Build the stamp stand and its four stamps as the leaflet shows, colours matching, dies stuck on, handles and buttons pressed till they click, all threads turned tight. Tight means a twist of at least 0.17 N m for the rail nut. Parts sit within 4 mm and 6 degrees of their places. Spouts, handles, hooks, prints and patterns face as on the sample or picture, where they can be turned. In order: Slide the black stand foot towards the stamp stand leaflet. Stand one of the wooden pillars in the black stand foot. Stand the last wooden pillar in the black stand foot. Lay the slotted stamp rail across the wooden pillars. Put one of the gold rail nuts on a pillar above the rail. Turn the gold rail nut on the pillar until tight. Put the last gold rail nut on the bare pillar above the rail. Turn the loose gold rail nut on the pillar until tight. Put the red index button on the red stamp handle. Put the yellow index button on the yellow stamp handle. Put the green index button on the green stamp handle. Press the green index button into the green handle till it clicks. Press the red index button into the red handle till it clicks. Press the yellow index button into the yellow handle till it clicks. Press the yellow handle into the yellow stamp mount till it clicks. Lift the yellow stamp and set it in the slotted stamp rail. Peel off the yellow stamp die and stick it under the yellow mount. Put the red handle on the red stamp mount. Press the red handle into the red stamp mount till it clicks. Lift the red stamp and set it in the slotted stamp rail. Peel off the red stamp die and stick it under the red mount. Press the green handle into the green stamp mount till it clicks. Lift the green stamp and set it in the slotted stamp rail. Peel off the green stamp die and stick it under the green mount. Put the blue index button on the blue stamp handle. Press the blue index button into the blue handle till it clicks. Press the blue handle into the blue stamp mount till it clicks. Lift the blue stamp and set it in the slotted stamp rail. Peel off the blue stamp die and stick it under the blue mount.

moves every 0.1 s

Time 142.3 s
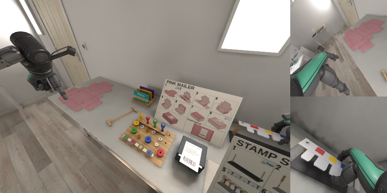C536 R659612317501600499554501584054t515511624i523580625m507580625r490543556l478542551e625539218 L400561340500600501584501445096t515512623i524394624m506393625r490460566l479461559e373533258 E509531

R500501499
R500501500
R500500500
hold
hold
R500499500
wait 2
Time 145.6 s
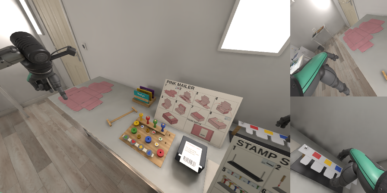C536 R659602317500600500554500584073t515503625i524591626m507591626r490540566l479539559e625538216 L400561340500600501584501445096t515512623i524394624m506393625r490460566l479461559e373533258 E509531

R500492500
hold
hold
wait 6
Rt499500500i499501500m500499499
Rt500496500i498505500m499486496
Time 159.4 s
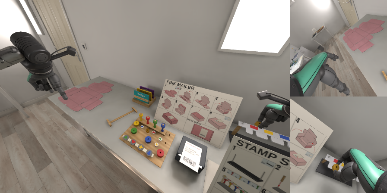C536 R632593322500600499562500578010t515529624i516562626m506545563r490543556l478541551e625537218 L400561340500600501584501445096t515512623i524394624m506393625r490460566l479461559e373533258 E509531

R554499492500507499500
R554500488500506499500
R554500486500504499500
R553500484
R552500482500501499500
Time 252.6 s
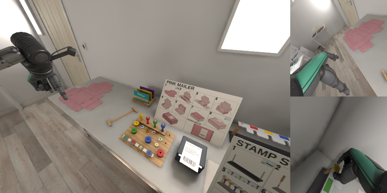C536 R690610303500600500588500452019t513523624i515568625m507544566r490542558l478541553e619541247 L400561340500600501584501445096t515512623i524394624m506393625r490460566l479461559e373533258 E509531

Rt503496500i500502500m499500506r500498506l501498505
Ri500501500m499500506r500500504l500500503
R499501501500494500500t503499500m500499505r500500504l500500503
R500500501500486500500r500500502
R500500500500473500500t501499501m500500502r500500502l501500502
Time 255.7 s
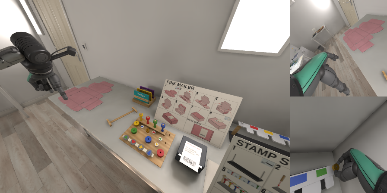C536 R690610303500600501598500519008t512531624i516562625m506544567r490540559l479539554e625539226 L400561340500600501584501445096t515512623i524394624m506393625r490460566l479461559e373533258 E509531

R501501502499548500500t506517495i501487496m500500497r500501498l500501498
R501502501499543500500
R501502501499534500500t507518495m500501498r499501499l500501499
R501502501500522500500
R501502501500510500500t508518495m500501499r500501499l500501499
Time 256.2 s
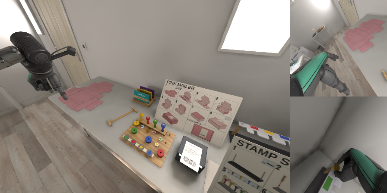C536 R690610302500600500589500455009t512530625i515562625m506545563r490541557l478541552e620541245 L400561340500600501584501445096t515512623i524394624m506393625r490460566l479461559e374533258 E509531

hold
hold
R502502501t508518495r499501499
Rt504509498i501494498r500501500
Rt499500500i500499500r500499500
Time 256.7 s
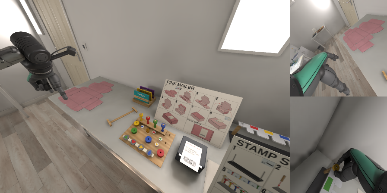C536 R690610303500600500588500453009t513529625i515562625m507545563r490542556l478542551e619541246 L400561340500600501584501445096t515512623i524394624m506393625r490460566l479461559e374533258 E509531

Rt500499500i500501500r500499500
Rt501499500i500502500
Rt501499500i500502500
Rt502498500i500503500
Rt503494500i500505500m500498503r500500502l500499503
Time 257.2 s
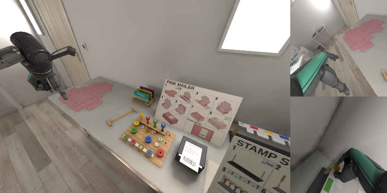C536 R690610303500600500588500453014t511527625i515565625m507545563r490541556l478542551e619541247 L400561340500600501584501445096t515512623i524394624m506393625r490460566l479461559e373533258 E509531

Rt504494500m500499503r500501505
Rt505495500m500500506r500499505l501497504
Ri500501500m500500506r500499503l501499504
R500501501500497500500t503498500m500500506r500500502l501499504
R500501501500491500500t502499500m500499504r500500502e504494490
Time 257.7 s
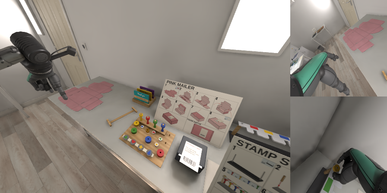C536 R690610303500600500589500454020t516522624i515570625m507544571r490540562l479539557e619541246 L400561340500600501584501445096t515512623i524394624m506393625r490460566l479461559e373533258 E509531

R500501500500479500500m500500502r500500502l500500502
R500500499500465500500t501500500m500500502r500500502
R500500499500456500500r500500502l500500501
R500499499500452500500t499501500r500500502
R500499500500452499500t498501500
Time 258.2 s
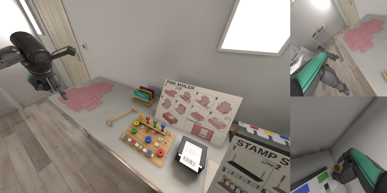C536 R690610303500600499599501514019t517522624i515570625m507543574r490540565l479539559e624539228 L400561340500600501584501445096t515512623i524394624m506393625r490460566l479461559e373533258 E509531

R500499500501453499500
R500499500501458500500
R501498499501466499500t499501500
R501498500501477499500
hold
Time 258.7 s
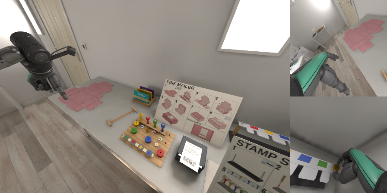C536 R690610303500600500569500572018t515523624i515570625m507544574r490540566l479539559e625540219 L400561340500600501584501445096t515512623i524394624m506393625r490460566l479461559e373533258 E509531

R501500500500497500500
hold
Rt500504500i500496500
hold
Rt500504500i500496500
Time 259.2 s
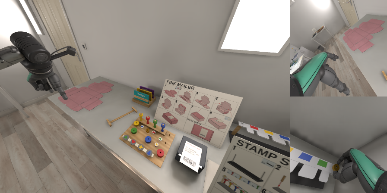C536 R690610303500600500567500574014t515526624i515567625m507544574r490540566l479539559e625540219 L400561340500600501584501445096t515512623i524394624m506393625r490460566l479461559e373533258 E509531

Rt500503500i500496500
Rt500499500i500496500
Ri500496500
Rt500501500i500499500
Rt500508499i501493498m500500499r500500499l500500499
Rt501514497i502488496m500500497r500500497l501500497
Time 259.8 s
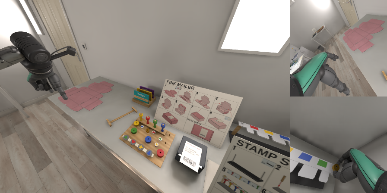C536 R690610303500600500567500574010t515528624i516563625m507544574r490540566l479539559e625540219 L400561340500600501584501445096t515512623i524394624m506393625r490460566l479461559e373533258 E509531

Rt501516496i502486495
R500500499500503500500t501516496i502485495m500500497r500500497l501501497
R499500499500509500500m500500497r500500497l501501497
R499500500500518501500m500500497r500500497
R499500500500530501500m500500497r500500497l500500498
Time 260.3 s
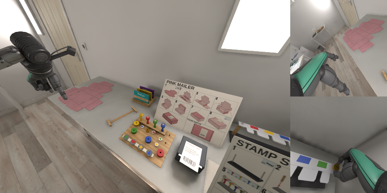C536 R690610303500600500577500564008t515530624i515562625m507544569r490540561l479540554e625540219 L400561340500600501584501445096t515512623i524394624m506393625r490460566l479461559e373533258 E509531

R500500500500539500500
R500501500500544500500m500500497r500501497l500500498e499496524
R500501500500547500500
R501501500499548500500m500500497l500501499
R501502500499546501500t503515495m500500497r499501499l500501499
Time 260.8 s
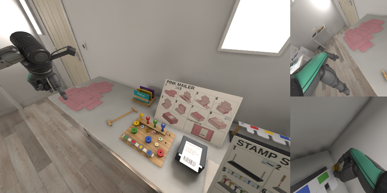C536 R690610303500600500600500492009t514529625i515561625m507544565r491541557l479540552e624539233 L400561340500600501584501445096t515512623i524394624m506393625r490460566l479461559e373533258 E509531

R501502500499538501500
R500502500500527500500
R500502500500514500500t505517495i502488496m500501499r500501499l500501499
hold
hold
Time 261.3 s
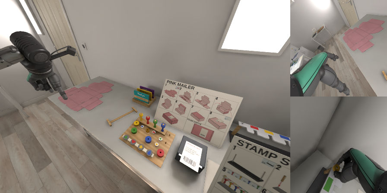C536 R690610303500600500588500453009t513528624i516561625m507545562r490542556l478542551e619541246 L400561340500600501584501445096t515512623i524394624m506393625r490460566l479461559e373533258 E509531

hold
Rt504512497i501491497
Rt501503499i500497499
Rt500499500i500501500
Rt500499500i500501500
Rt500499500i500502500
Rt501498500i500503500
Rt501494500i500507500m500500502r500499502l500499501
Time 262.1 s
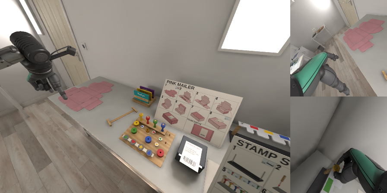C536 R690610302500600500588500453013t512526624i515564625m507545562r490543556l478542551e619541247 L400561340500600501584501445096t515512623i524394624m506393625r490460566l479461559e373533258 E509531

Rt502494500m500499507r500499504l500499503
Rt503495500i500505500m499499508l501498506
Rt503496501m499499507r500499506
R499500501m500500505l500500502
R500497501m500500502r500499505l500500502
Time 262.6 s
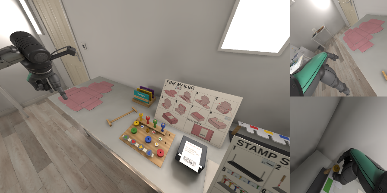C536 R690610302500600500588500453021t515521624i515571625m506543572r490541563l479540556e619541247 L400561340500600501584501445096t515512623i524394624m506393625r490460566l479461559e373533258 E509531

R500494501m500500502r500500502l500499502
R501491500t500502500r500500502l501499503
R500492500500499500500t499503500
R500495500500493500500
R499498500500485500500e507492480
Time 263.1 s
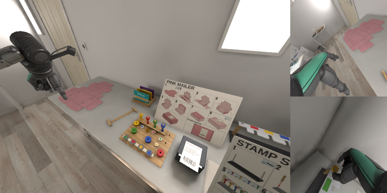C536 R690607303500600500590500456020t515522625i515571625m506543574r490540566l479539559e620539244 L400561340500600501584501445096t515512623i524394624m506393625r490460566l479461559e373533258 E509531

R500499500500471500500
R500499500500459500500
R500499499500453500500
R500499499501452499500
R500499499501453499500
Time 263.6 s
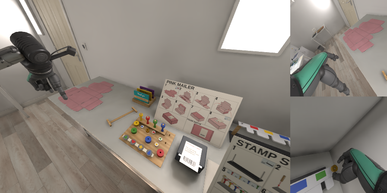C536 R690607303500600499597500524020t515522625i516571625m506543574r490540566l479539559e625538225 L400561340500600501584501445096t515512623i524394624m506393625r490460566l479461559e373533258 E509531

R500499500501455500500
R500499500501463500500
R501498500501473499500
R501498500501485499500
R501499500
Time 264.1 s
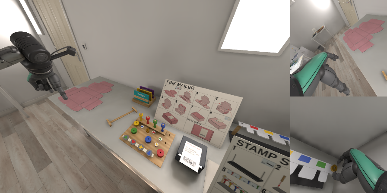C536 R690607303501600500568499573020t515522625i516571625m506543574r490540566l479539559e625539218 L400561340500600501584501445096t515512623i524394624m506393625r490460566l479461559e373533258 E509531

hold
hold
Ri500500501
Rt500497501i500505502m500500505
Rt500486501i501516502m499503521
Rt500475500i504523500m498524542
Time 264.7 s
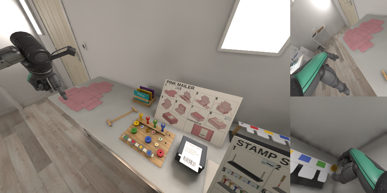C536 R690607303501600500568499574035t515513626i516583627m506544589r490540566l479539559e625539218 L400561340500600501584501445096t515512623i524394624m506393625r490460566l479461559e373533258 E509531

Rt500471498i507526498m497555544
Rt500479497i507519497m501556527
Rm502535506
Rm502515499
hold
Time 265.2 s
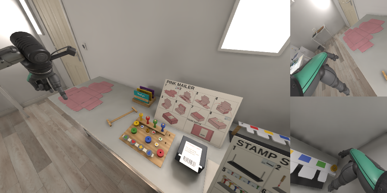C536 R690607303501600500568499574096t515488623i524605625m506604625r490540566l479539559e625539218 L400561340500600501584501445096t515512623i524394624m506393625r490460566l479461559e373533258 E509531

Rt500503501i500497501m500496500
Rt500508501i500491500m500488500
Rt500511501i500488500m500487500
Rt500512500i500490499m500488500
Rt500512500i500490500m500488500
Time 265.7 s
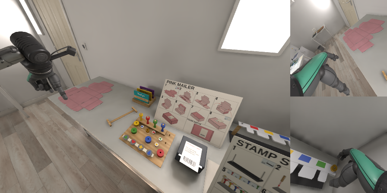C536 R690607303501600500568499574074t515501624i524591625m506589625r490540566l479539559e625539218 L400561340500600501584501445096t515512623i524394624m506393625r490460566l479461559e373533258 E509531

Rt500513500i500487500m501488500
Rt500514500i500487500m501488500
Rt500512500i500488500m500489500
Rt500510500i500495500m500495500
Rt500502500i500495500m500496500
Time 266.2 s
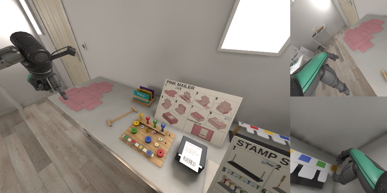C536 R690607303501600500568499574039t515519624i524574625m506573625r490540566l479539559e625539218 L400561340500600501584501445096t515512623i524394624m506393625r490460566l479461559e373533258 E509531

Rt500502500
Ri500499500m500499500
Rt501507499i500498500m500497499r500500499l500500499
Rt500501500i500500501m500499500r499500500l500501500
Rt500506499i500497499m500497499r500500499l500500499
Rt500499501i501500500m500501501r500500501l500500501
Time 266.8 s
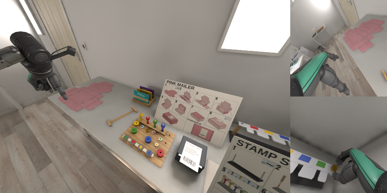C536 R690607303501600500568499574030t515524624i524570625m506570624r490540566l479539559e625539218 L400561340500600501584501445096t515512623i524394624m506393625r490460566l479461559e373533258 E509531

Ri500501500
hold
Rt500499500m500501500
Rr500500499
hold
R500500500
R499503500
R499507500
R499509500
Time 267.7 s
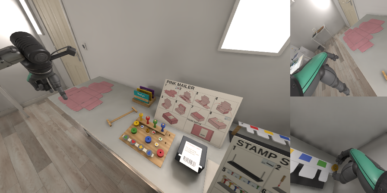C536 R690609303501600500568499574035t515522625i524572625m507572625r490540566l479539560e625539218 L400561340500600501584501445096t515512623i524394624m506393625r490460566l479461559e373533258 E509531

R500508500
hold
R500501500
hold
Rt500506500i500495500m500495500
hold
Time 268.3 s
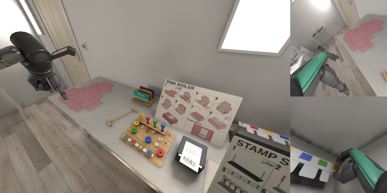C536 R690610303501600500568499574029t515525625i524569626m507569625r490540566l479539560e625540219 L400561340500600501584501445096t515512623i524394624m506393625r490460566l479461559e373533258 E509531

Rt500506500i500495500m500495500
Rt500505500i500495500m500495500
Rt500505500i500495500m500495500
Rt500500499i500494500m500495500
Ri500499500m500495500
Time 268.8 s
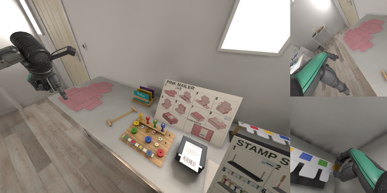C536 R690610303501600500568499573019t515528625i524563626m507562626r490540566l479539560e625540219 L400561340500600501584501445096t515512623i524394624m506393625r490460566l479461559e373533258 E509531

Rt500503499i500498499m500499499
Rt501517496i499493497m499495497r500500499l500500499
Rt503527491i498488496m499491495r500500497l501500497
Rt503527490i498487496m499489495
Rt503525491r500500497l501501497
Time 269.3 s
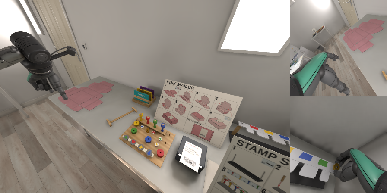C536 R690610303501600500568499574015t514531624i524562625m506560625r490540563l479539557e625540219 L400561340500600501584501445096t515512623i524394624m506393625r490460566l479461559e373533258 E509531

Rr500500497l501501497
hold
Rt504525491r500500497l500500498
R500499500500503501500
R499500500500510501500r500501497l500500498
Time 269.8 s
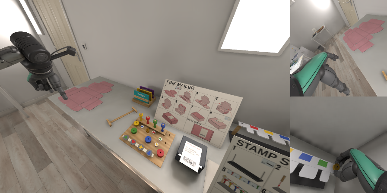C536 R690610303500600500570500571015t514531624i524562625m506560625r490540559l479540554e625540219 L400561340500600501584501445096t515512623i524394624m506393625r490460566l479461559e373533258 E509531

R499500501500516500500
R499499501500518500500t505526490i497486495r500501498l500501498
R500500501500518500500t505530488i497484494m500488494
R500500501500518500500t506533486i497482493m500486494r499501499l500501499
R500499501500518500500t506534485l500501499
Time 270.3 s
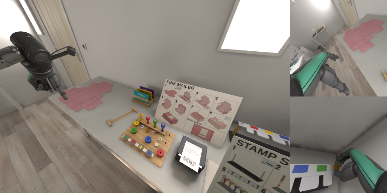C536 R690610303500600501589499545015t514531624i524562625m506560625r490542557l478541551e625540220 L400561340500600501584501445096t515512623i524394624m506393625r490460566l479461559e373533258 E509531

R500500502499518500500m499486493r500501499
R500500502499517500500r500501499e499496512
R500500501500517500500
R500500502500518500500
R500500502500518501500
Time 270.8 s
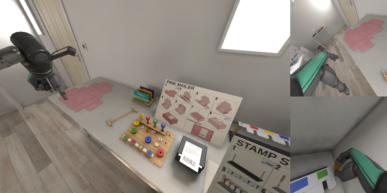C536 R690610303501600500599499515014t513531624i524561625m505559624r490543556l478542551e624539226 L400561340500600501584501445096t515512623i524394624m506393625r490460566l479461559e373533258 E509531

R500500502500518501500
R500501502499518500500
R500501502499514500500t508535484
R500500502500507500500
hold
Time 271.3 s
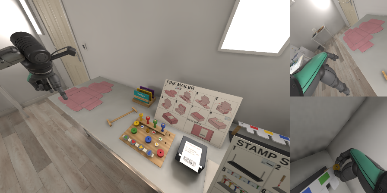C536 R690610303501600500600499492014t514531624i524561625m505560624r490543556l478542551e623539233 L400561340500600501584501445096t515512623i524394624m506393625r490460566l479461559e373533258 E509531

hold
Rt506527489i498486495m500490495
Rt502510498i499495499m500496499
Rt500499500i500501500m500501500
Rt500499500i500501500m500501500
R500501501t500499500i500502500m500502500
Rt501499500i500503500m500502500
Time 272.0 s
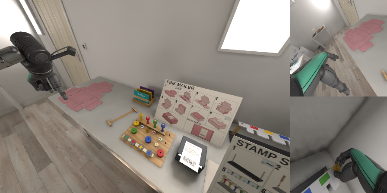C536 R690610303501600500600500492019t512528625i524563626m505562625r490543556l478542551e623539233 L400561340500600501584501445096t515512623i524394624m506393625r490460566l479461559e373533258 E509531

Rt502495500i500506500m500505500r500499502l500499501
Rt503491500i500508500m500510500r500497503
Rm501508500r500498506l500499504
Rt502494499r500499504l501499503
Rr500500503l501499506
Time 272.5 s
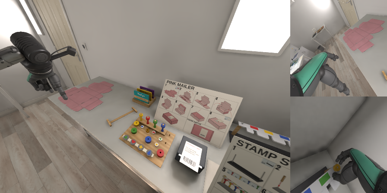C536 R690610303500600500600500493036t515520624i524572626m506572625r490540561l478540554e623539233 L400561340500600501584501445096t515512623i524394624m506393625r490460566l479461559e373533258 E509531

Rt501498500r500500502
R500500500500499500500t500501501r500500502l500499504
R500500500500494500500t499503501r500500502l500500502
R500500500500487500500r500500502
R501500499500474500500r500500502
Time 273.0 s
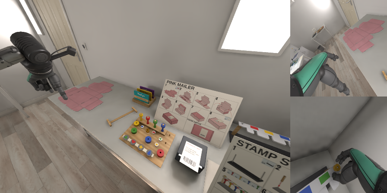C536 R690610303500600500600500502036t516521625i524572626m506572625r490540564l478539559e624539230 L400561340500600501584501445096t515512623i524394624m506393625r490460566l479461559e373533258 E509531

R501500499500463500500t499502500
R500500499500458499500
R500499499500458499500t499501500
R501499500501465499500
R501499500501474499500t499500500
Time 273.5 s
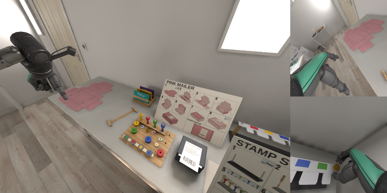C536 R690610303500600499577500564034t515523625i524572626m506572625r490540566l478539559e625540220 L400561340500600501584501445096t515512623i524394624m506393625r490460566l479461559e373533258 E509531

R501499500501485500500t500499500
hold
R500500500500499500500
hold
hold
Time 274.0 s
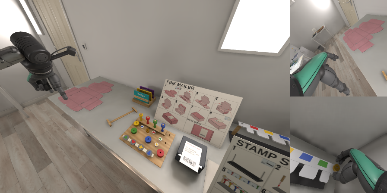C536 R690610303500600500567500574035t515522625i524572626m506572625r490540566l478539559e625540220 L400561340500600501584501445096t515512623i524394624m506393625r490460566l479461559e373533258 E509531

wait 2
R499500499t500504500i500496500m500498500
Rt500506500i500494500m500495500
Ri500494500
Rt500505500i500494500m500495500
Rt500505500i500494500m500495500
